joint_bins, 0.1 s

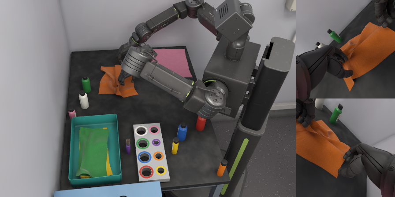R joints 99 37 -113 92 -104 38 -147, 599 -112 51, -1 0 -100, 85 52 0, 33, tips 13 17 104, 18 63 105, 4 62 105, -10 63 103, -23 65 92. L joints 111 6 -125 101 73 -76 128, 517 20 50, 0 0 -100, -85 -52 0, 33, tips 12 -17 105, 18 -62 105, 3 -62 105, -10 -63 102, -23 -64 92. Torso joints 610. Base. Camera -17 991 1107, 27 -63 -73, -91 -42 3

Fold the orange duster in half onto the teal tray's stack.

128 128 128 129 127 128 129 104 128 128 128 128 128 128 128 128 128 128 128 128 128 128 128 128 129 128 130 128 128 129 104 128 128 128 128 128 128 128 128 128 128 128 128 128 128 128 128 128 128 128
